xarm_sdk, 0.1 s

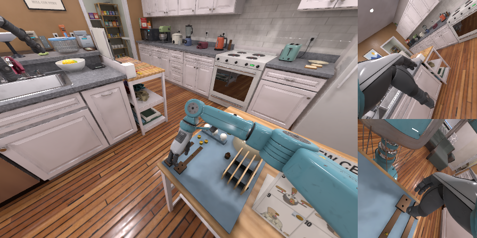R 463 -9 95, 4 -5 -100, -71 70 -6, 49, tips 15 14 124, 21 79 125, 4 79 125. L 505 394 466, 34 1 -94, -94 -5 -34, 96, tips 15 12 123, 21 -106 124, 4 -106 125. Base. Head 0 39. Camera 174 0 543, 78 0 -63, 0 -100 0
right.set_servo_cartesian([463.4, -9.1, 95.4, -176.3, -0.2, -134.4])
right.set_gripper_position(436)
right.move_thumb(14.8, 14.5, 124.4)
right.move_index(21.0, 78.6, 125.3)
right.move_middle(4.4, 78.8, 125.1)
left.set_servo_cartesian([504.6, 393.6, 466.4, -160.1, -0.4, -86.8])
left.set_gripper_position(850)
left.move_thumb(15.2, 12.0, 123.1)
left.move_index(21.2, -105.7, 124.2)
left.move_middle(4.1, -106.2, 125.3)
base.move(0.0, 0.0, 0.0)
head.move(0.0, 39.0)

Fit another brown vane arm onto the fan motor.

right.set_servo_cartesian([463.4, -8.5, 88.0, -176.3, -0.1, -134.4])
right.set_gripper_position(439)
right.move_thumb(14.9, 14.6, 124.5)
right.move_index(21.0, 79.2, 125.3)
right.move_middle(4.5, 78.6, 125.1)
left.set_servo_cartesian([504.6, 393.6, 466.5, -160.1, -0.4, -86.8])
head.move(-0.1, 39.1)
